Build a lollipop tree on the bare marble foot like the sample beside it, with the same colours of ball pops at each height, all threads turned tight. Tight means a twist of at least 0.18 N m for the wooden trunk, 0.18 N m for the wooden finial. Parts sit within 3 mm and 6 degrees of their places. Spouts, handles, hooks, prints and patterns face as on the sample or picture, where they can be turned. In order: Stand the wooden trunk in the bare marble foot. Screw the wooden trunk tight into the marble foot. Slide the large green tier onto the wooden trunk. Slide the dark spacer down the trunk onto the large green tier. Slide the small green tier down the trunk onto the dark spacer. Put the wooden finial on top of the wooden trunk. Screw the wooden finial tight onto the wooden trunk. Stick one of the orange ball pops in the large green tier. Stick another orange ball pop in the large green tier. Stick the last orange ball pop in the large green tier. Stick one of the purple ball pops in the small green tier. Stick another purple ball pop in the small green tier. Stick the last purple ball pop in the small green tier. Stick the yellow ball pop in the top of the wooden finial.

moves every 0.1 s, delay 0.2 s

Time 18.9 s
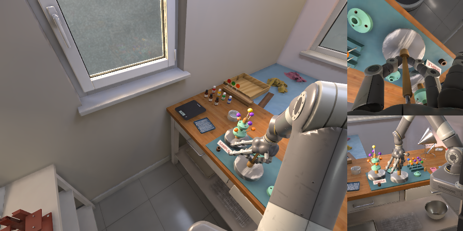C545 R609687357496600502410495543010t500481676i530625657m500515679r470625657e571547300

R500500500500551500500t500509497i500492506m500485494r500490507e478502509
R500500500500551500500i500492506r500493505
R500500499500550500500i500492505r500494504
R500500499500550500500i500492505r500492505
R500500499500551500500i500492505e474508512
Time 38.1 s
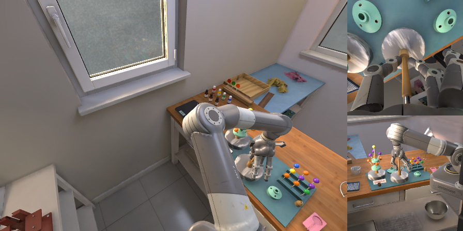C545 R609688356500600495502495400015t500479676i530602673m500517678r470601673e522585329

R499500500500447499500i500509494m500501500r500510495e510475489
R500499500500448499500i500515491r500516490
R500499500500448500500i500515490r500518488
R500500500500448500500i500512491r500513490
R501500499500447500500i500509492r500509493e521477486
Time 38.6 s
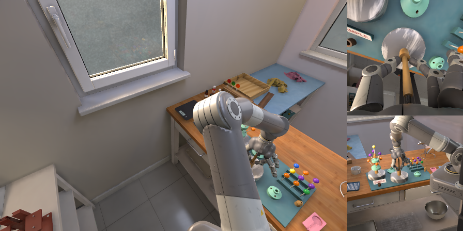C545 R609688357505600498587495450020t500477676i530612667m500520678r470612667e529570322

R500499500500447500500i500507494r500505496
R499499500500448500500
R500499499500448500500r500501499
R501500499500448500500i500502499
R501500500500448500500e526488488
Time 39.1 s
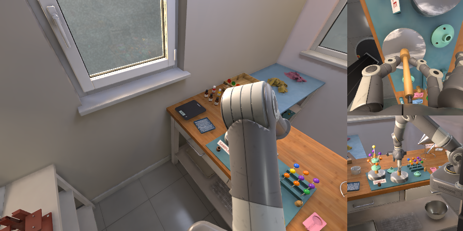C545 R609688357505600503588495548020t500477676i530623658m500520678r470624657e541556314

R500500500499448500500
R500499500499447500500
R500499500500447500500t500505499m500496500
R501499500500448501500t500506499
R500500500500452501500t500506500m500496500e521497492
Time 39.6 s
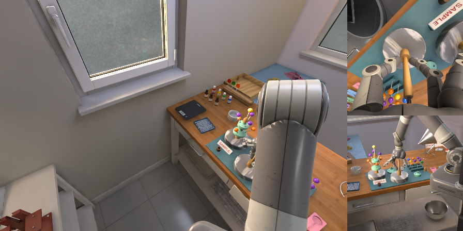C545 R609688357501600505504495600020t500477676i530625657m500520678r470624657e556549307

R500500500500470500500t500505500m500495500
Rt500499500
Rt500501499m500498499
Rt500505498i500497502m500493497r500497503
Rt500510497i500493506m500488495r500493506
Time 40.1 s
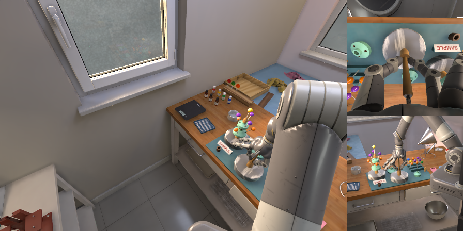C545 R609688357498600504449495586011t500481676i530625657m500516678r470624657e565547303

Rt500510496i500492506m500487494r500493506
R500500500500511500500t500508497i500492506m500489495r500492506
R500500500500531500500t500507497i500492506m500490496r500492506
R500500500500545500500t500506498i500492505m500492497r500492506
R500500500500549500500t500505498i500492505r500492505
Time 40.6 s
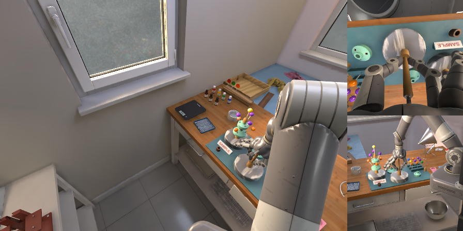C545 R609688357498600504462495592008t500483675i530616664m500515677r470616664e564548304

R500500500500549500500i500492505m500493498r500492505e475506511
R500500500500548500500t500504499i500492505r500492505
R500500500500548500500i500492504r500492504
R500500500500549500500i500493504r500495503e473512513
R500500500500549499500i500497502m500493498
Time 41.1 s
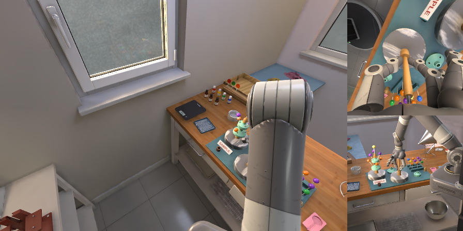C545 R609688357502600504552495586009t500483675i530604672m500516678r470604672e552551309

R499501500500548499500
R500501500500548500500i500501499
R500500500500549500500r500500499e476521514
R500500501500548500500i500502499r500501499
R500501501500548500500
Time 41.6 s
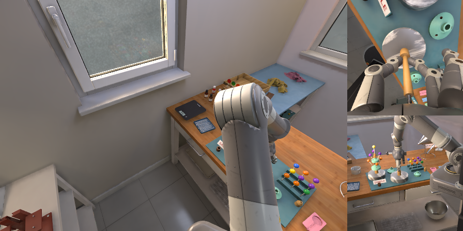C545 R609688356505600500600495508009t500483676i530600674m500515678r470601674e538559316

R501501500500548500500
R501501500500549500500e482527513
R501501500500549500500
R501500501500548500500
R502500500500537500500
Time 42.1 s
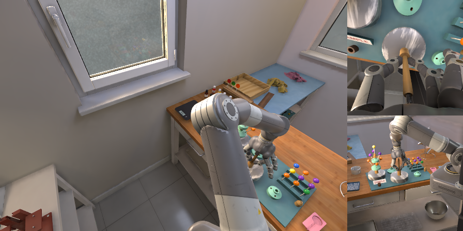C545 R609688357503600496565495424009t500483676i530602673m500515678r470601673e527571324

R502500500500518500500
hold
R502501499
hold
Rt500502499m500497499
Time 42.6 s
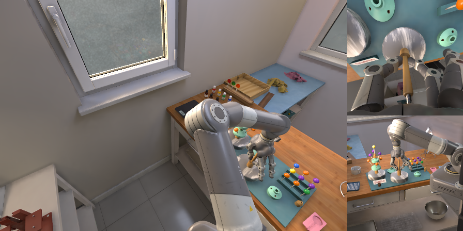C545 R609688357501600496526495404009t500483676i530602673m500515678r470601673e524579327

Rt500501500m500500501
Rt500498500m500502500
Rt500497500m500503500
R501501499499499501500t500496500m500504499
R501501499499500504500t500492500i500506496m500508500r500507496
R502501500498500508500t500486500i500514491m500512500r500514491
R503501500496500514500t500489500i500516489r500518488
R504502500495500518500i500515489r500514490
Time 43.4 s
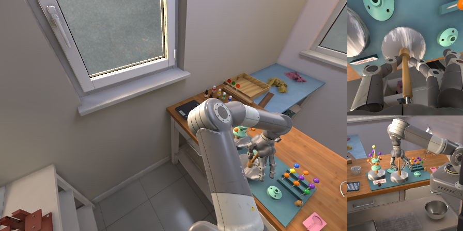C545 R609688357497600494527495404021t500477676i530604671m500521678r470604671e526579327

R504502501495501520500i500510492r500510492
R504502501495501519500i500507495r500506495
R503502500496501516500i500504497
R502505500497500513500
R501508500498500509500r500501499
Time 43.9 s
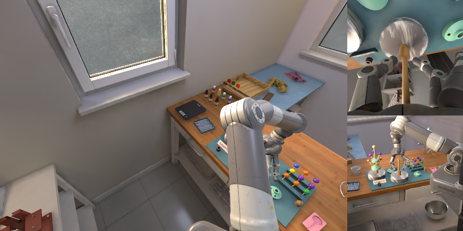C545 R610689357465593485527495404039t500468676i530624658m500530678r470623658e551581331

R501510500499500505500t500506500m500494500
R500509500i500501499
R499506500m500494500
R500503500t500501500m500494500
Rm500494500
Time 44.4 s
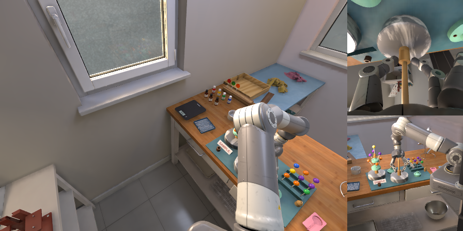C545 R610694357455587483528495404030t500472676i530624657m500525678r470624657e562586332

Rt500507498i500499501m500491497r500499501
R500500500t500519493i500494505m500475489r500495504
Rt500529487i500493506m500461479r500493506
R500500500500503500500t500531486i500493506m500458476r500492506
R501500499500508500500i500492506m500457476r500492506
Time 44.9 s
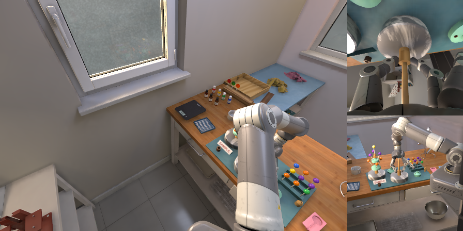C545 R610694357455588483528496404025t500473676i530622659m500522678r470622659e562586332

R501499499500511500500t500530487i500492506r500492506
R501499499500512500500i500492506r500492505e496501501
R501499499500509500500i500492505r500492505
Ri500492505r500492505
Ri500492505r500492505
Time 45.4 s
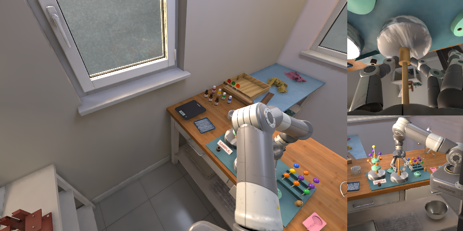C545 R610694357453588490512495401024t500474675i530611668m500521678r470610668e562587332

R501499500500501500500i500492504r500492504
Ri500494503r500491504
hold
R501499499500502500500i500496502r500496502
R501499499500504500500
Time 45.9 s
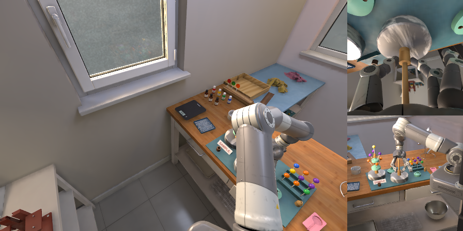C545 R610694357452588491510495401024t500474675i530599674m500521678r470598674e561587332

R501499499500506499500
R501499499500507499500
R501499499500506500500i500498501
hold
hold
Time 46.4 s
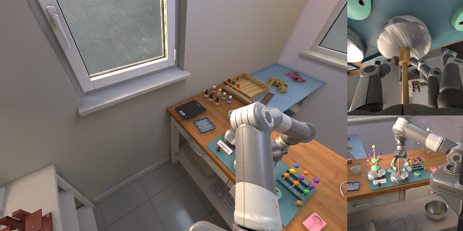C545 R610694357452588495502495400024t500474675i530596676m500521678r470595676e561586332

R501499499500506500500
R501499499500511500500
R501499499500508500500
hold
hold
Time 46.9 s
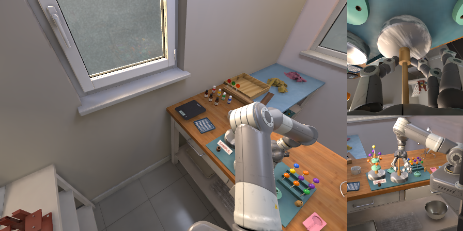C545 R610694357452588500492495400024t500474675i530595677m500521678r470595676e560586332

Rt500516495m500477491
Rt500499500m500499500
Rt500499500m500501500
R501499499t500498500m500502500
R503495500t500497500m500503500
R507489500t500494500i500508496m500508500r500508496
R511481501t500493500i500517491r500519490
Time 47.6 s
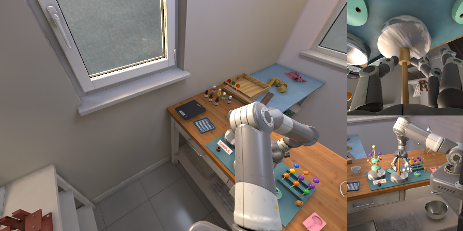C545 R610694356452588501491495401029t500472676i530595677m500524678r470595676e560586332

R513477501t500497500i500521487m500505500r500520489
R512479504502496498500i500519487r500519487
R512485507504492495500t500505500i500515488m500496500r500514489
R514492513506485491500t500504499i500509492m500493498r500509493
R517498520508479487500t500513496i500500499m500479493r500499500
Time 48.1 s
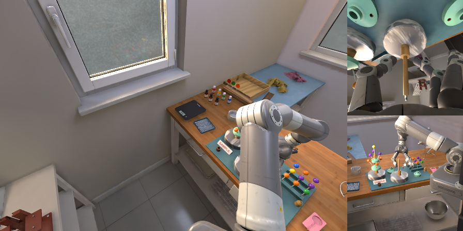C545 R616684357453588501493497400042t500466676i530615665m500531678r470615665e563581330

R522502530509473484500t500503499i500502498m500495499r500501499
R525506537508469483500t500511497i500497502m500486496r500498501
R523510537506469483500t500497502i500504497m500510504r500503497e493516508
R520512531505470484500e489516508
R514511523503474486500r500503497e488511506
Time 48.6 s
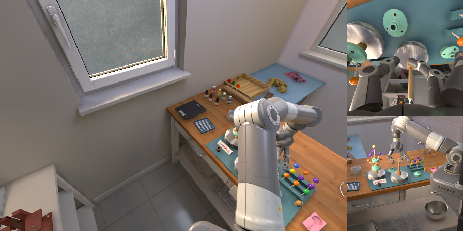C545 R627684370476597498536507407020t500474674i530622659m500518675r470619662e561582330

R509510516501479488500
R506511510501484490500
R503512506501489493500r500506495
R501512503500495496500r500506495
R500510501
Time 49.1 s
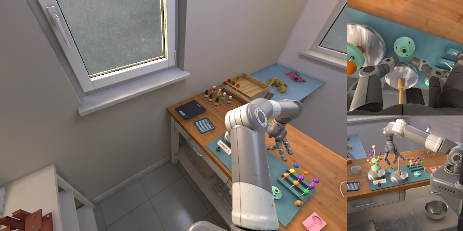C545 R635690382501600497574497433031t500472676i530625656m500526678r470615665e556588333

R500505500500500500500r500505496
Rr500505496
Rr500505496
R500500500r500504496
Rr500503497
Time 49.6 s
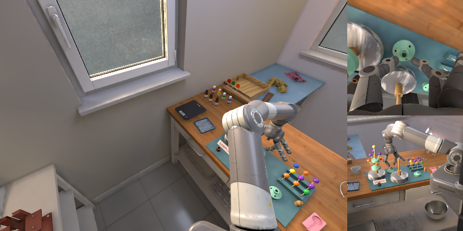C545 R636694383504600497577495437031t500472676i530625656m500527678r470620661e555590334

hold
hold
R500505500
R500510501
R501516501
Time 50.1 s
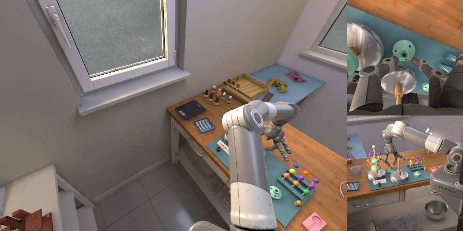C545 R636694383504600497577495437031t500472676i530625656m500527678r470624657e555590334

R501518500t500504500m500496500
R501515500t500505500m500495500
R500509500m500495500
Rt500505500m500495500
R500501499t500505500m500495500
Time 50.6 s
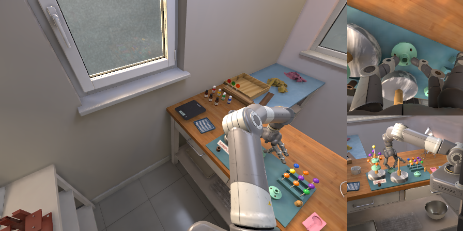C545 R636702383504600497577495437027t500474676i530625656m500524678r470625657e557595335

Rt500501500m500498499
Rt500503499i500497502m500493498r500498502
Rt500506497i500493506m500488495r500493506
Rt500508497i500493506m500486495
R500499500i500492506r500492506
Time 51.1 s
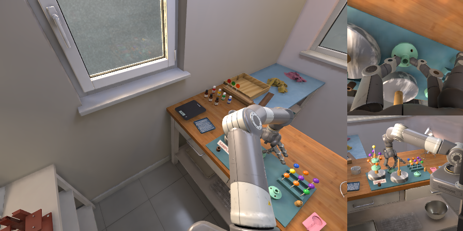C545 R636703383504600497577495437021t500477676i530623658m500521678r470624658e557595336

R500498500t500509497i500492506m500486495r500492506
R500496500i500492506r500492506
R500494500i500492505r500492505
R500488500i500492505r500492505
R500484500i500492505r500492505
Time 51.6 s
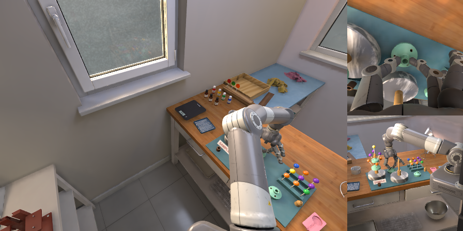C545 R636702383504600497577495437019t500477676i530612667m500520678r470612667e557595335

R500485500i500492505r500492505
R500490500i500492505r500492505
R500495500i500493504r500494503
hold
hold
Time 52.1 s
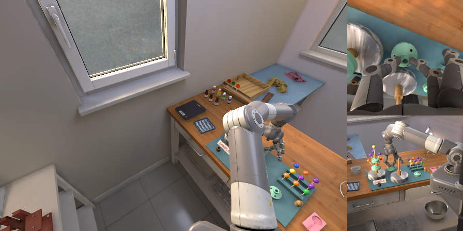C545 R636695383504600497577495437019t500477676i530600674m500520678r470600674e556591334

R499495497500496500500r500498501
R498488494500491500500
R496477489501484500500
R494469485500477501500e492467486
R490459481500471501500e491459481
